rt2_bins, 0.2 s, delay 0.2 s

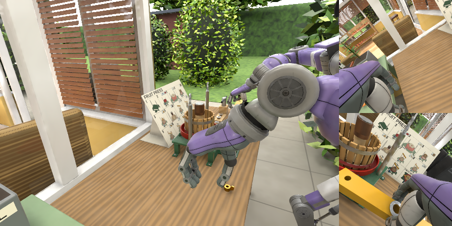R 421 -329 153, 0 0 -100, 97 -24 0, 29, tips 16 24 124, 24 68 125, 10 68 126, -10 42 56. L 540 397 262, 0 0 -100, -98 18 0, 32, tips 15 -23 124, 21 -70 125, 4 -70 125, -13 -71 122. Base. Camera 533 717 529, 23 -90 -37, -97 -24 -4

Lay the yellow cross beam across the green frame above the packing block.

0 137 143 161 128 128 127 217 128 128 128 128 128 128 128 128 128 128 128 128 128 128 128 128 128 128 169 128 128 128 128 128 128 128 128 128 128 128 128 128 128 128
